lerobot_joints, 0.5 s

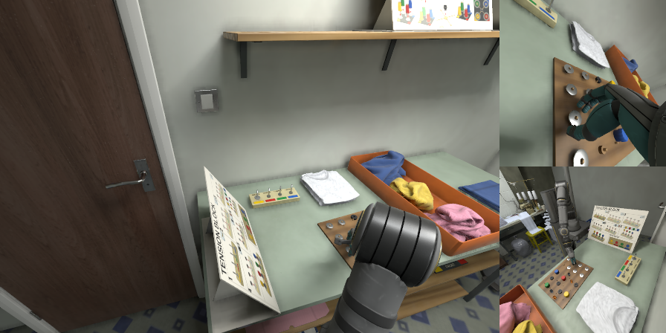R joints 48 23 -4 119 79 10 -88, 367 -333 829, 0 0 -100, 78 -63 0, 36, tips 13 15 105, 21 64 105, 5 63 105. Torso joints 491. Base. Camera 25 134 1483, 80 -22 -56, -27 -96 0
{"j1.pos": 48.2, "j2.pos": 22.9, "j3.pos": -4.1, "j4.pos": 119.0, "j5.pos": 78.7, "j6.pos": 9.5, "j7.pos": -88.2, "grip.pos": 44, "thumb_x.pos": 12.7, "thumb_y.pos": 15.2, "thumb_z.pos": 104.7, "index_x.pos": 20.5, "index_y.pos": 63.8, "index_z.pos": 105.5, "middle_x.pos": 5.0, "middle_y.pos": 63.3, "middle_z.pos": 105.2, "t1.pos": 491.4, "forward.pos": 0.0, "left.pos": 0.0, "turn_left.pos": 0.0}

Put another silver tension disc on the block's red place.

{"j1.pos": 50.2, "j2.pos": 23.6, "j3.pos": -1.9, "j4.pos": 119.1, "j5.pos": 82.8, "j6.pos": 8.8, "j7.pos": -92.8, "grip.pos": 34, "thumb_x.pos": 12.7, "thumb_y.pos": 21.2, "thumb_z.pos": 104.7, "index_x.pos": 19.5, "index_y.pos": 57.8, "index_z.pos": 105.5, "middle_x.pos": 5.0, "middle_y.pos": 58.3, "middle_z.pos": 105.2, "t1.pos": 491.4, "forward.pos": 0.0, "left.pos": 0.0, "turn_left.pos": 0.0}
